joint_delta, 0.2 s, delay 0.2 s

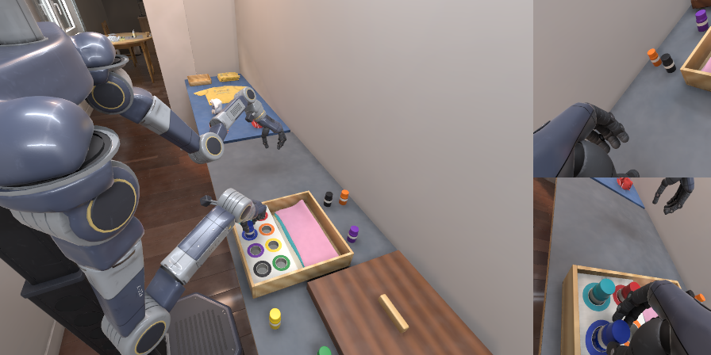R joints -48 -3 15 103 13 -65 -20, 360 25 108, 0 0 -100, 63 78 0, 22, tips 15 29 124, 24 65 125, 6 65 125, -10 42 56, -22 42 51. L joints 3 45 45 65 4 -85 -68, 587 353 177, 0 0 -100, -90 44 0, 36, tips 15 -22 124, 21 -72 125, 4 -72 125, -13 -72 122, -27 -74 109. Torso joints 722. Base. Camera 212 -505 750, 29 72 -63, 93 -38 -1

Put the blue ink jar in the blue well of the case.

R501495498482503523495485t501513497i499493498m500493498r500500500l500500500 L500500500500500500500501t500500500i500500500m500500500r500500500l500500500 B500500500
